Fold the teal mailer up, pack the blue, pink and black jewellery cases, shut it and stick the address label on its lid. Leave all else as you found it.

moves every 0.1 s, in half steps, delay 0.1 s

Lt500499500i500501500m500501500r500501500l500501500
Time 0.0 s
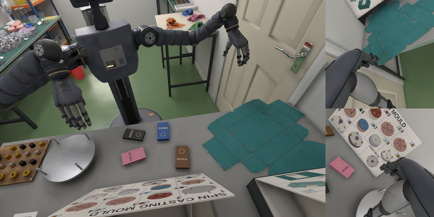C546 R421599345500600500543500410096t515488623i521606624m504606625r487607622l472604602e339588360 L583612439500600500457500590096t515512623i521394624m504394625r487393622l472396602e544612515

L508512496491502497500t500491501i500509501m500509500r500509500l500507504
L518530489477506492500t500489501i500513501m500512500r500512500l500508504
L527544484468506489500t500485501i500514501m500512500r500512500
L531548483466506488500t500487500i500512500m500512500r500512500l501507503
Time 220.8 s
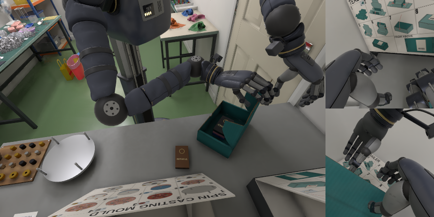C546 R565589337556567452551426456054t515512624i521581625m504581625r488581622l472584609e457580327 L590589338500600500424500565054t515488624i521419625m504419625r488419621l473417609e587527433

L500500500
hold
R500508500499500499500t500503500i500498500m500499500r500499500l500499500 L494500503t500495500i500505500m500505500r500505500l500505500
R500520500496500496500t501508500i499496500m500498500 L486498512501502501500
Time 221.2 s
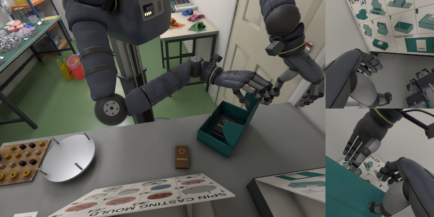C546 R565589337557567452550425457054t515513624i521581625m504581625r488581622l472584609e456580327 L590589338500600500424500565054t515488624i521419625m504419625r488419621l473417609e587527433

R499530501493500493500t500503500i500499500m500499500 L482496516i500505500l500505500
R497532503493502490500t500499500 L480496517501500501500t500496500i500505500m500504500r500505500l500504500
R499524501494502492500 L485498513501500501500t500496500m500504500
R500510500i500501500 Lt499500500i499500500m500500501
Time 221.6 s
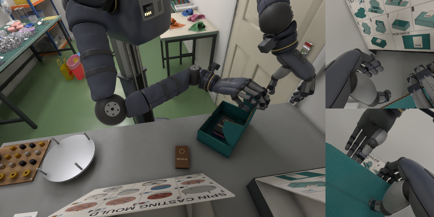C546 R565595337560561448546421460049t515516624i521579625m504580625r488580622l472583609e455582330 L586589341499600501424498566042t515482624i521426625m504425625r488425621l473423609e588527435

Lt500493499i500503500m500501500l500501500
L500500500t500498500i500501500m500501500
Lt500493499i500504499m500503499
Lt500501500i500499500m500501500
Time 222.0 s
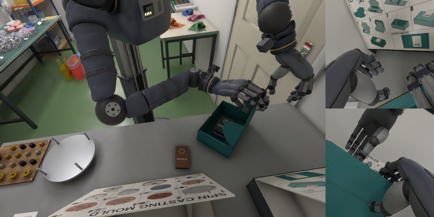C546 R565596337560560448545420460051t515514624i521580625m504580625r488580622l472583609e455583331 L586589342499600501425498566035t515477624i521428625m504427625r488427621l473424609e588527435

R500500503 Li500499500
hold
hold
R500498500
hold
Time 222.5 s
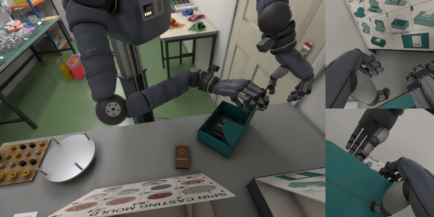C546 R565596337560560448545420460051t515514624i521580625m504580625r488580622l472583609e455583331 L586589342499600501425498566036t515478624i521428625m504427625r488427621l473424609e588527435

hold
R499498501t500504500i500496500m500496500r500496500l500496500
R496494504t500505500i500495500m500495500r500495500l500495500
R496492504501500501500i500495500m500495500r500495500l500495500
R496494504t500504500i500495500m500495500r500495500l500495500
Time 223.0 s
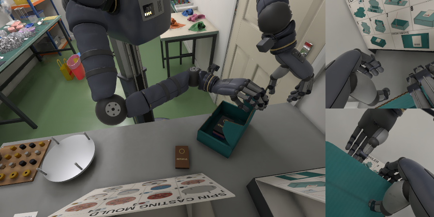C546 R565595337560560448545420460045t515517624i521577625m504577625r488577622l472579609e455583331 L586589342499600501425498566036t515478624i521428625m504427625r488427621l473424609e588527435

R494494503t500504500i500495500m500495500r500495500l500495500
R494494503t500504500i500495500m500495500r500495500l500495500
R497492503t500504500i500495500m500495500r500494500l500495500
R496492504501500501500t500504500i500495500m500495500r500494500l500495500
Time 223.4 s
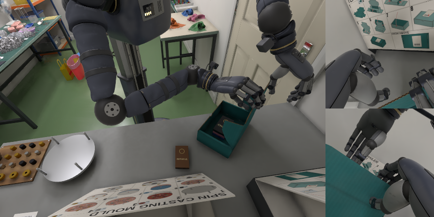C546 R564594338560561448546421460034t515521624i521571625m504571625r488571622l472573609e454583330 L586589342499600501425498566036t515478624i521428625m504427625r488427621l473424609e588527435

R496492504t500504500i500495500m500495500r500494500l500495500e501494493
R494494503t500504500i500495500m500495500r500494500l500495500
R496498504501500501500t500504500i500495500m500495500r500494500l500495500
R494500506t500505500i500495500m500495500r500494500l500495500
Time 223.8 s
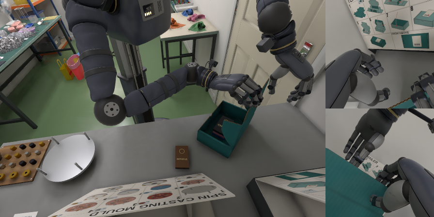C546 R563592339560561448546421459024t515526624i521565625m504565625r488564622l472567609e454582330 L586589342499600501425498566036t515478624i521428625m504427625r488427621l473424609e588527435

R494500506501500504500t500505500i500495500m500495500r500494499l500495500
R493502504t500505500i500495500m499495500r500494499l500495500
R493502504501500501500t500505500i500495500m499495500r500499499l500495500
R493504507503500503500t500505500i500495500m500494500r500501500l501494500
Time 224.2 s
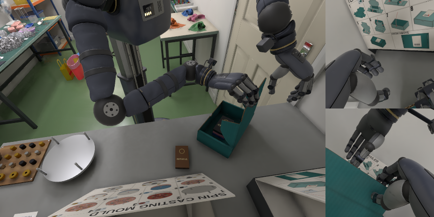C546 R562593340558563449548423459013t515531624i521559625m504559626r487558622l472561609e454583330 L586589342499600501425498566036t515478624i521428625m504427625r488427621l473424609e588527435

R494504506t500499500i500499500m500494500l501494500
R494504506501500501500t500502499i500497499m500499499l500494500
R494506506501500501500t500507498i499495498m500500499r500499500l500499500
R496506504t501514496i499493497m500499498l501499499
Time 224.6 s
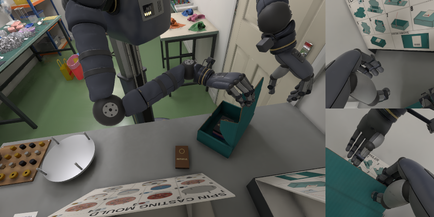C546 R560593341557565450549424457007t515533625i521557626m504554626r487559622l472555610e453583330 L586589342499600501425498566036t515478624i521428625m504427625r488427621l473424609e588527435

R499506501501500501500t501515495i499492497m501497498r500498499l502498499
R499506501500500500500t501512496m501496498 L500500500
R493512504494500492500l502498499 L496502504503500503500
R486518512488500486500i500493498l502498499 L490502510506500506500
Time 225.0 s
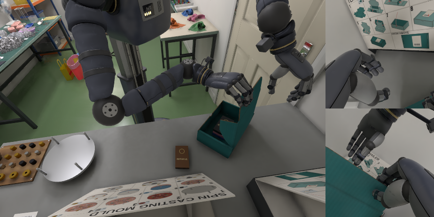C546 R560593342557565450549424457002t515538623i521555625m504554625r487558621l471556610e453583330 L586589342499600501425498566036t515478624i521428625m504427625r488427621l473424609e588527435

R483524514486500483500 L487504510507500507500
R485528513484500482500 L487504510506500508500
R487532510484500482500e493510513 L489504509504500507500
R492534509486500483500 L492506509506500506500
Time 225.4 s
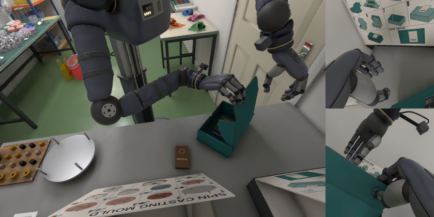C546 R556595345564552443539414466001t516539623i521556625m505555625r487558621l471556609e449586333 L583589344494600505425492565036t515478624i521428625m504427625r488427621l473424609e588527436

R494536506488498486500t500507498i499491497m500495498l504498499 L490514510507500507500
R496534504491498486500 L486518512509500508500
R499532504491498486500m500493497l506499499 L485520513507500510500e500502500
R499530504490498487500l505501500 L483520514507500510500
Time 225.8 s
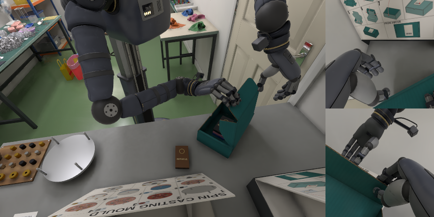C546 R554599347569537439528407476000t516542622i521556626m505556626r487558621l471555609e449588336 L579591347489599510425485565036t515478624i521428625m504427625r488427621l473424609e588528436

R497528506490498487500 L485518516507500507500
R496528504488498486500l504502500 L483520514507500507500
R497528503487500485500t500505498l501501500 L486524512507500510500
R497532503484500482500l498503500 L489530509509500511500
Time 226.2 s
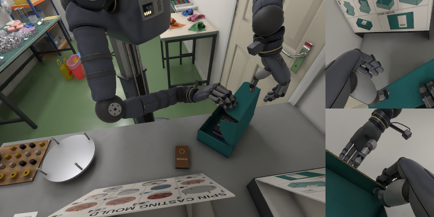C546 R553603348573524436518403484000t515541623i521555625m504555625r487557621l475556609e450590339 L575596351483597515426477564036t515478624i521428625m504427625r488427621l473424609e588529436

R499534501483500480500 L492534509510500510500
R500532500486500483500 L492534509510500510500
R501520501490498490500l499502501 L493528507
R501510501 L496520504
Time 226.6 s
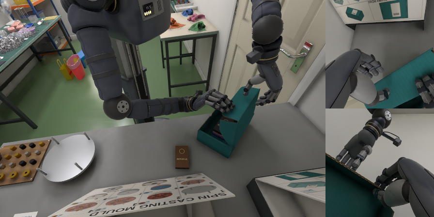C546 R552608348575505434504400496000t515540623i521554625m504555625r487557621l473559609e454593344 L572603354475594522429467562036t515478624i521428625m504427625r488427621l473424609e587533435

L497516503
R500504500501500501500t501507498l500499500 L497516503
L499512501
L501504499
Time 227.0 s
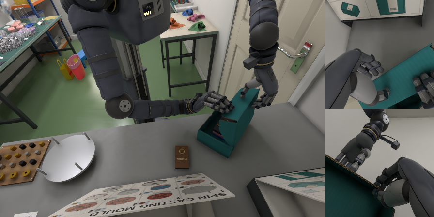C546 R552609348576503435502400498000t515539623i521554625m504554625r487557621l472560609e455593345 L571607354475594523429466562036t515478624i521428625m504427625r488427621l473424609e587535436

hold
Lt500501501
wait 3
L501502499
Lt500499500
hold
hold
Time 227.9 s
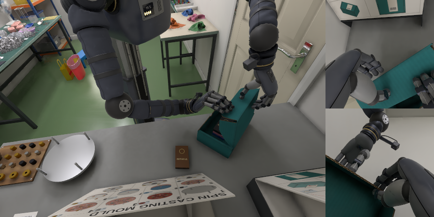C546 R552609348575503434502400498000t515539623i521554625m504554625r487557621l472560609e455593345 L571607354475594523429466562038t515480625i521428625m504427625r488427621l473424609e587536435

Rt500504499i500497499m500498499 L503502500
R501506501t500501500i500500501m500499500 L503504500
Rt500499500i500502500m500502500r500502500l500502500 L501506499t500498499
R499504501t500497500i500502500m500503500r500503500l500503500 L501508499
R499504501t500496500i500504499m500504499r500505500l500505500 L501508499
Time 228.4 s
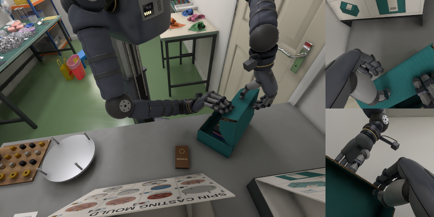C546 R552610349575503434502400498003t515538624i521556626m504556625r487558621l472560609e455593345 L571608354474594523429466562038t515480625i521428625m504427625r488427621l473425609e587536435

Rt500491500i500509499m500509499r500508500l500508500 L503508500
R499502501t500484501i500517500m500514500r500514501l501511500 L503508500t500496500
R497502503m500514500l501511500 L503510500t500495500
R483502514i500509500l500508500 L501512499500500500500
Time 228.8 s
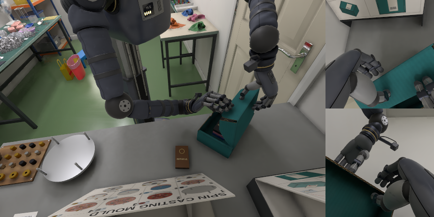C546 R551610349576504435503400498027t515526624i521568625m504567625r487569621l473570609e455593345 L572608354474594523429466562039t515482624i521428625m504427625r488427621l473424609e587536435

R469504526 L501514499t500494499
R462504533m500501501r500501500 L501516501e500500500
R461502532501500501500 L500518503t501493499
R456492508510504510500e462496482 L497520503497500497500t501494500
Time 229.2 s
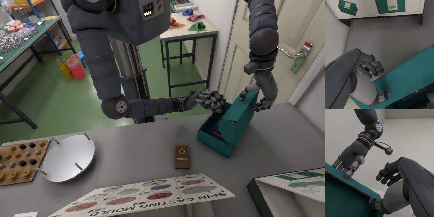C546 R544611355576504435503400498038t515520625i521573625m504574625r487574622l472576609e451595346 L572610354474594523429466562039t515481624i521428625m504427625r488427621l473424609e586537435

R450484482519508518500 L494526506494500492500t501492500
R446480470522508524500 L487530513488500486500
R443482467523506525500 L480530520486500480500t502486499
R443486464523506522500 L481532523483500478500t503482499
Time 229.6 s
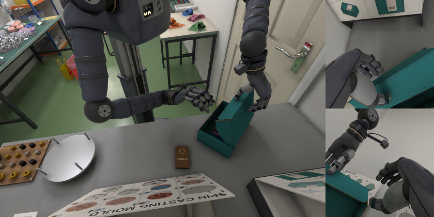C546 R532608352570524433517403483039t515520625i521574625m504574626r487574622l472576609e439592341 L569613356480597517427474563046t514488625i521428625m504427625r488427621l473425609e587538436

R440492458523506522500 L479528522480500478500t502484498
R439500454519504521500e436454460 L478526523480500478500t501491499i500503500m500502500r500505500l500506500
R437506453517502520500e441448460 L476526524480500478500t501491498i500506499m500505499
R437510450517502517500e440444464 L478528523483498478500t500492499r500501500e494526503
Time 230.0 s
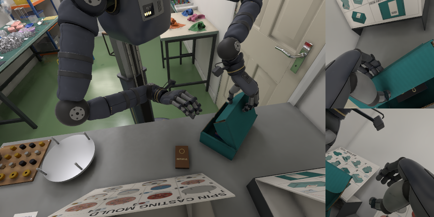C546 R518608343562546436532411467039t515520625i521574625m504574626r487574622l472576609e424584332 L565617360498600502425497566042t515483625i521426625m504425625r488428622l473427609e588542440

R440514450516500515500e442440468 L478530520483498478500r500501500e490530499
R441514451517500517500e444434471 L478530520480500478500t500491499i500504500e489536500
R444512454516500515500 L478530520481500479500
R466506472509500508500 L479530519481500479500
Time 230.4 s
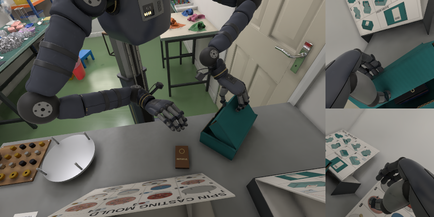C546 R504611332555562444543421456039t515520625i521574625m504574626r487574622l472576609e410570325 L561622363515598487426519564042t515483625i521427625m504426625r488429622l473430609e586548441

R489502492503502503500 L482532516481500479500
L483534517481500479500
R503500500 L485536516480500478500e473544490
L485536513480500478500e470546491
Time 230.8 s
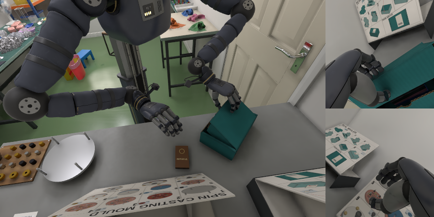C546 R501612330553564445545424454039t515520625i521574625m504574626r487574622l472576609e406565323 L558629366531592474431540560041t515482625i521427626m504426625r488429622l473430609e582557441

L487534510483500480500t500493499r500501500e469550500
L490522507490500487500e479536505
hold
Lr500502499
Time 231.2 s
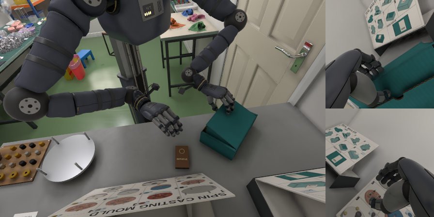C546 R501612330553564445545423454039t515520625i521574625m504574626r487574622l472576609e407565323 L556633368541584464437555555040t514482624i521427626m504426625r488429622l473430609e576566440

hold
Lt500494499
Lr500499500
L499500501503500506500t500497500i500502500m500502500r500499500
L499496504512500514500t500499500i500499500m500500501r500500501
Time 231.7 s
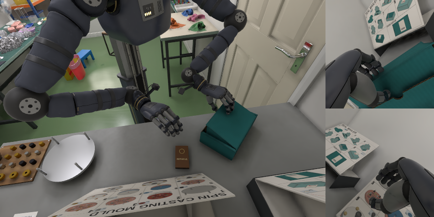C546 R501612330553564445545423454039t515520625i521574625m504574626r487574622l472576609e407565323 L556634368541584465437554555041t514482624i521427626m504426625r488429621l473430609e576567440

L497494506517500520500t500501500i500498500m500499500r500499500l500498500
L496496504517498520500t500502500i500497500m500498499r500497500l500497500
L496498504519500521500t500504500i500497500m500497499r500496500l500495500e514478503
L496500504519500524500t500506500i500493500m500495499r500490500l500490500
